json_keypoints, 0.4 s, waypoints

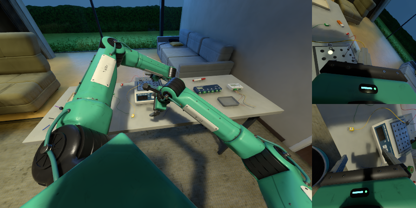R 417 361 123, 6 61 -79, 71 53 47, 110. L 624 624 146, -14 95 -26, 87 25 43, 0. Camera 117 60 513, 54 50 -67, 68 -74 0
{"right": {"points": [409.0, 288.1, 218.1, 370.8, 326.1, 92.8, 462.5, 395.6, 153.3]}, "left": {"points": [640.8, 509.5, 177.3, 632.7, 626.5, 150.2, 615.3, 621.6, 141.6]}}

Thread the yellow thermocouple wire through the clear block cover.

{"right": {"points": [409.1, 287.9, 217.9, 370.8, 326.3, 92.7, 462.6, 395.5, 153.3]}, "left": {"points": [640.9, 509.5, 177.5, 632.7, 626.5, 150.3, 615.4, 621.6, 141.7]}}
